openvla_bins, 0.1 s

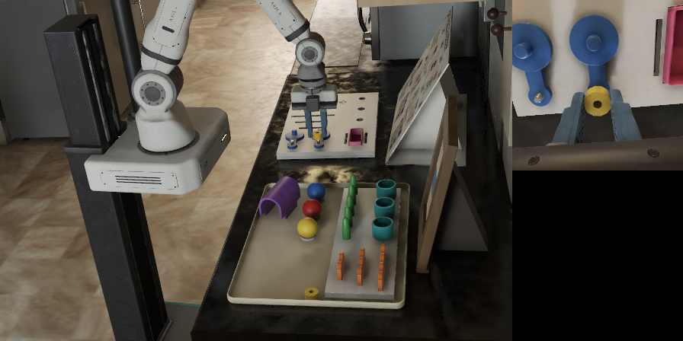R 156 -98 1970, 11 87 47, 98 -2 -20, 24. Base. Camera 939, -11 -87 -48

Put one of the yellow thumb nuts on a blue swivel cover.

129 130 128 128 128 128 3 128 128 128
